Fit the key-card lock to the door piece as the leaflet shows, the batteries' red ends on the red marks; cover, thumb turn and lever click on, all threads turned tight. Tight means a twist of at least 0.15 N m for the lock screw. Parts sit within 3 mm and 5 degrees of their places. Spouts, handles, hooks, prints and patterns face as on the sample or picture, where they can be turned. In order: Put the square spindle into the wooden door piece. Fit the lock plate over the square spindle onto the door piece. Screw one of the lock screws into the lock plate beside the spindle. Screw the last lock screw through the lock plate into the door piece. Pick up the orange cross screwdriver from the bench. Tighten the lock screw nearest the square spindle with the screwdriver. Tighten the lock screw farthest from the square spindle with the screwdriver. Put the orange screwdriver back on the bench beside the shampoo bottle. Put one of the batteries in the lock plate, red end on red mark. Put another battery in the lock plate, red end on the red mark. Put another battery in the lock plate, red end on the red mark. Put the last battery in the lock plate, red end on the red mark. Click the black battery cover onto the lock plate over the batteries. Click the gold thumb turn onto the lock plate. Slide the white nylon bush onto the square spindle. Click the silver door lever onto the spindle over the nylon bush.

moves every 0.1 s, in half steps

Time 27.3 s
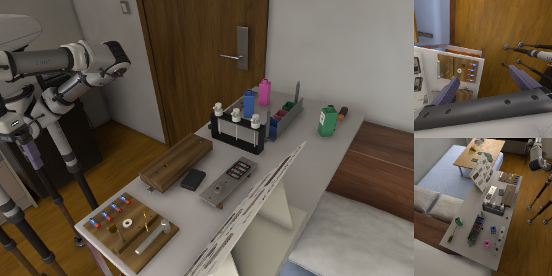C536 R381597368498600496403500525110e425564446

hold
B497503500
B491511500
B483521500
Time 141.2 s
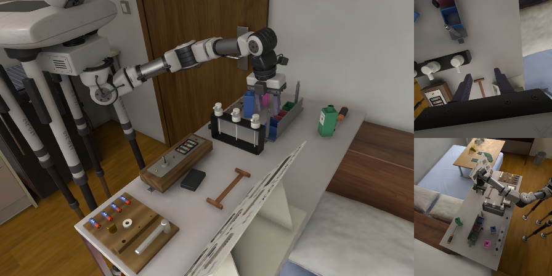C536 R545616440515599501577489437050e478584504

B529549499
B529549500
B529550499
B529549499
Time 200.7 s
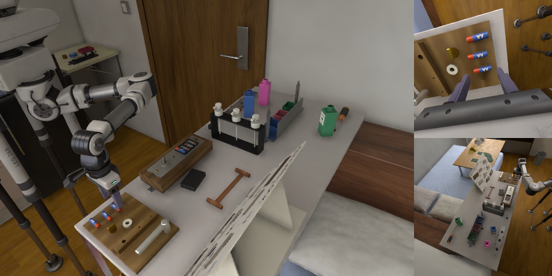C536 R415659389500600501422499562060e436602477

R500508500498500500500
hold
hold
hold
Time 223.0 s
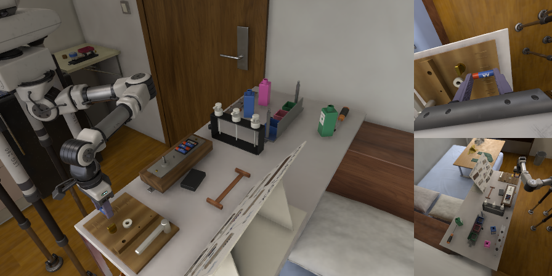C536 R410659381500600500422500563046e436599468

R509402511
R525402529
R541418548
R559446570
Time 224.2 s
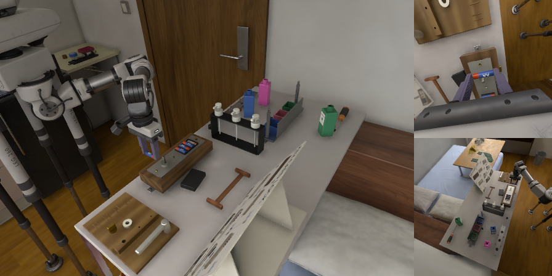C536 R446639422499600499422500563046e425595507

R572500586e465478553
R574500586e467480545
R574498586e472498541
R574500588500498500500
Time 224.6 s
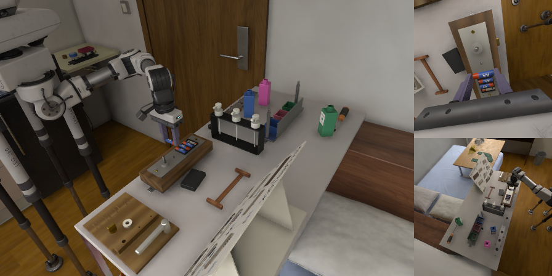C536 R461638439500600499422500563046e419592517

R572504586
R568522579
R559540568
R538554544
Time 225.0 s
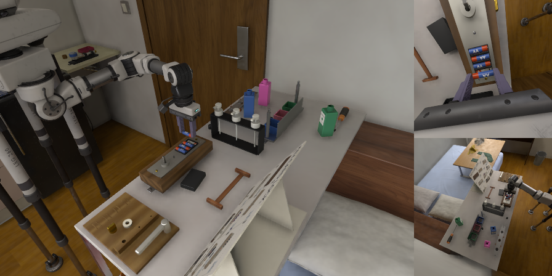C536 R474644454499600499422500562046e416596522

R518554522
R503536506
R500516500
hold
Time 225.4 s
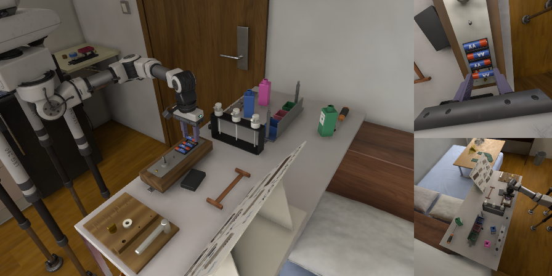C536 R475650455500600499422500562046e416599523

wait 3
R500502500
R500508500
R500518498
R500526498
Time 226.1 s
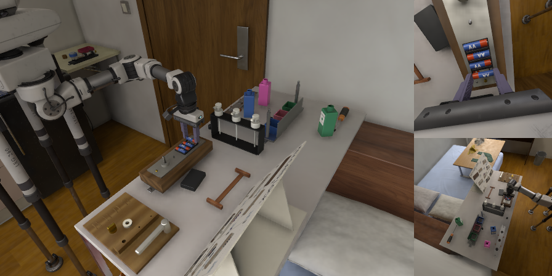C536 R475651455500600499422500562046e416600523

R500534500
R500536500
R500540500
hold
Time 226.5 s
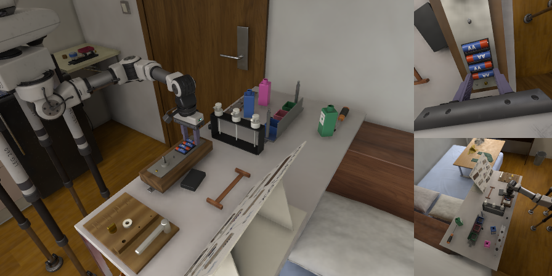C536 R475653455501600499422501562046e416601523

hold
R500514500
R500498500
R500494500
hold
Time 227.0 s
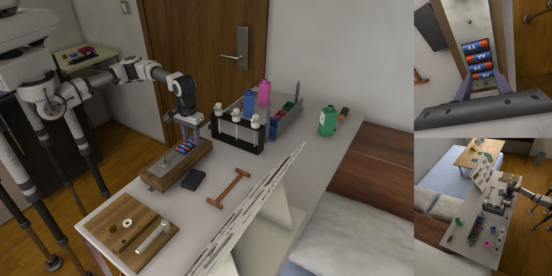C536 R475653455500600499422501562046e416601524

hold
R500494500502500500511
hold
R500496500
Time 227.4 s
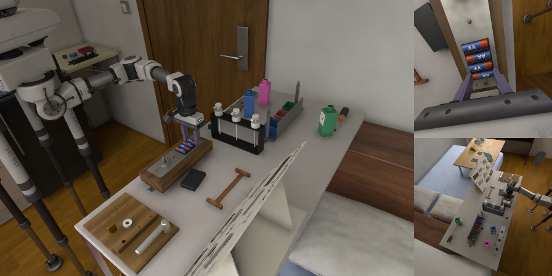C536 R475653455500600499422501562047e416601524

hold
hold
hold
R496490498
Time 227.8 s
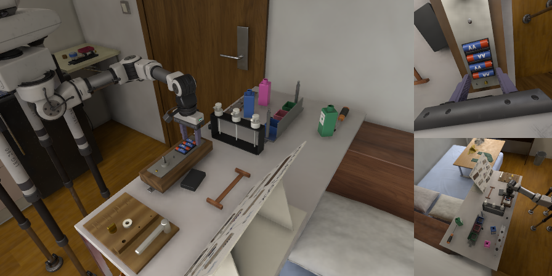C536 R475653455500600500422500562057e416601523

R493468491
R481460474500500500460
R461472448500500500460
R452494439500500500460
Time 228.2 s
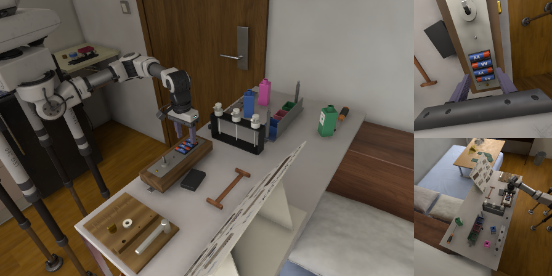C536 R470647448500600500422500562057e417597522

R461510450
R479520472500500502460
R491524487500500502461
R498524496
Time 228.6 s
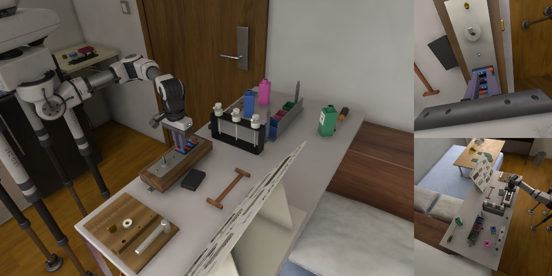C536 R466650443500600500422500562017e418598520

R500524498
R500524500
R500526502
R500530502
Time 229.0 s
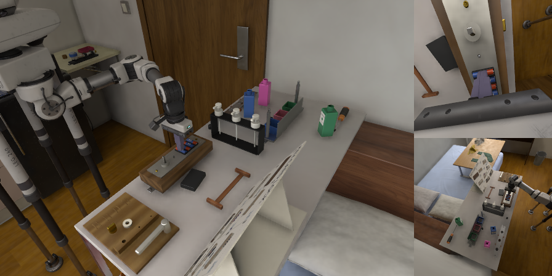C536 R466652443500600500422500562000e418599520

R500532502
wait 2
R500510500500500502540
R500490500500500502540
R500470500500500502540
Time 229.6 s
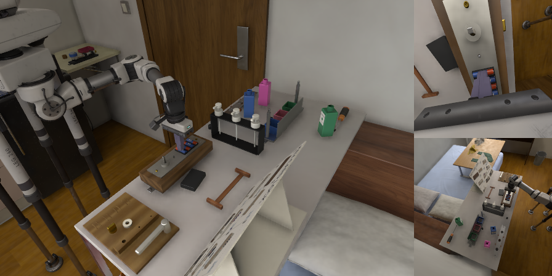C536 R466651443500600500422500562000e418599520

R498454500500500500540
R498464500500500500540
R500486500500500500540
R502500500500500500529
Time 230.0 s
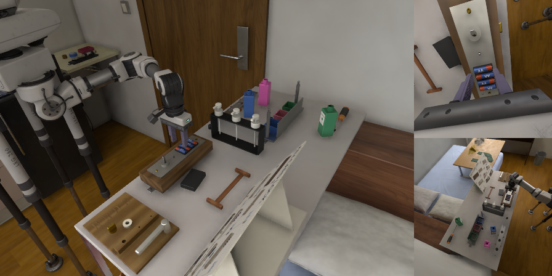C536 R465645443500600500422500562052e418596519

hold
hold
R501486492496484502500
R504474482492466503540
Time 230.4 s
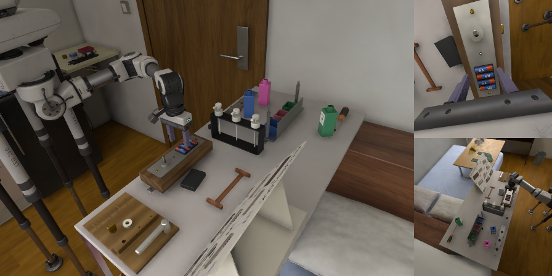C536 R466644442499600498418500557066e418596519

R512474465485442505500
R517488447481426506500
R524498438477414506500
R527502436476412504500e511516487
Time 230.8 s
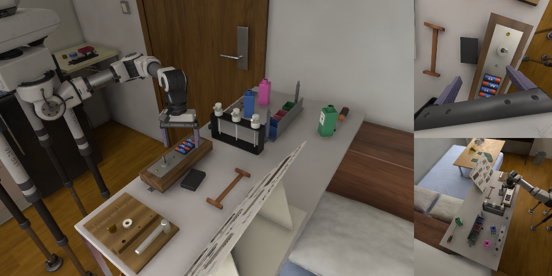C536 R469641432500599485400501508100e420595516

R526504440476412500500e507518495
R526510444477412494500
R525520452477412490500
R524532460477412490500
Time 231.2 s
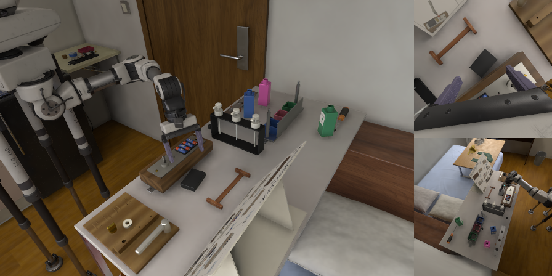C536 R474644421517595474413501450100e421598515

R521552468479412486500
R519570476483416484500
R512572485487436487500
R507560495491458491500
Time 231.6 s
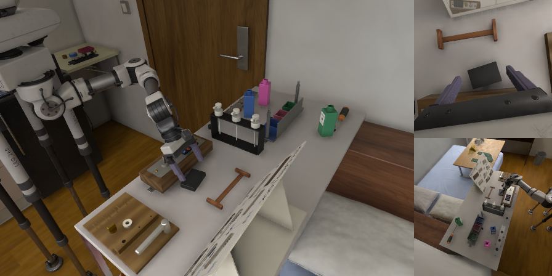C536 R477656417536590477446500416100e422601514

R504534500496480496500
R500514500498492498500
hold
R500500502500500500500
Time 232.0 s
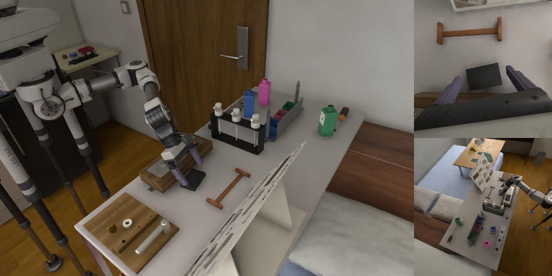C536 R477660417540589478454499411100e423603514

hold
hold
hold
R500516502
R502532502
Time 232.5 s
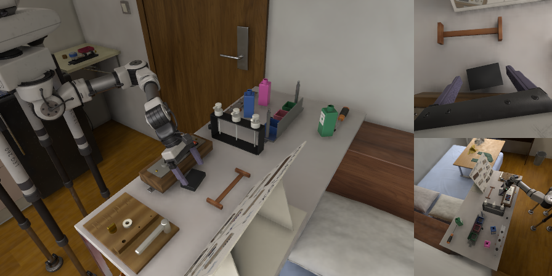C536 R478660417540589479454500411100e423603514

R502538502
R500532500
R498520500
hold
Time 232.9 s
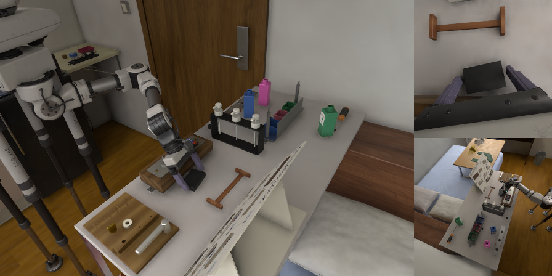C536 R478667417540589479454499411100e423607514

hold
R500500500502500500460
R500500500502500500460
R500500500500500500460
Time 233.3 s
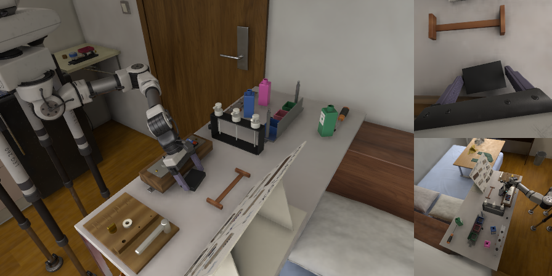C536 R478667417540589479453500411087e423607514

R500500502500500500460
R500500502500500500490
R500500500500500500490
R500500498500500500490
hold
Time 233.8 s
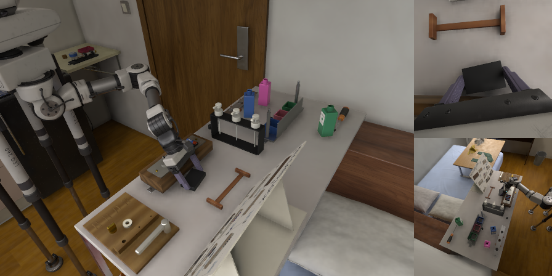C536 R478667417540589479454500411085e423607514

hold
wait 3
R500474500
R500446502
R499412506500502500500
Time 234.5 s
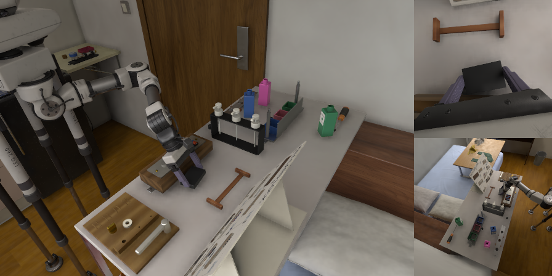C536 R478662417540589479454500411085e423604514

R497400512500504500500
R493400533500508500500
R488414559500512500500
R483444587500514500500
